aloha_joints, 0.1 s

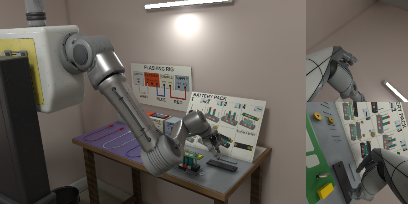R joints -2 38 -18 103 5 -53 6, 549 -458 72, 13 -43 -89, 96 29 0, 30, tips 13 19 134, 16 83 136, 6 47 80, -11 43 71. L joints -4 47 2 141 -28 -38 145, 514 351 608, 81 -56 17, -47 -80 -36, 104, tips 9 10 133, 25 -112 135, 7 -113 135, -11 -113 131. Torso joints 890. Base. Camera -580 -920 662, 79 56 -27, 56 -82 -6
[-0.070, 0.812, 0.033, 2.461, -0.488, -0.658, 2.538, 1.00, 0.009, 0.010, 0.133, 0.025, -0.112, 0.135, 0.007, -0.113, 0.135, -0.011, -0.113, 0.131, -0.035, 0.664, -0.313, 1.803, 0.079, -0.932, 0.111, 0.29, 0.013, 0.019, 0.134, 0.016, 0.083, 0.136, 0.006, 0.047, 0.080, -0.011, 0.043, 0.071, 0.890, 0.000, 0.000, 0.000]

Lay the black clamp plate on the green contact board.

[-0.070, 0.812, 0.033, 2.461, -0.488, -0.657, 2.538, 1.00, 0.009, 0.010, 0.133, 0.025, -0.112, 0.135, 0.007, -0.113, 0.135, -0.011, -0.113, 0.131, 0.012, 0.510, -0.277, 1.693, -0.180, -1.047, 0.254, 0.28, 0.013, 0.019, 0.134, 0.016, 0.082, 0.136, 0.006, 0.047, 0.080, -0.011, 0.043, 0.071, 0.890, 0.000, 0.000, 0.000]
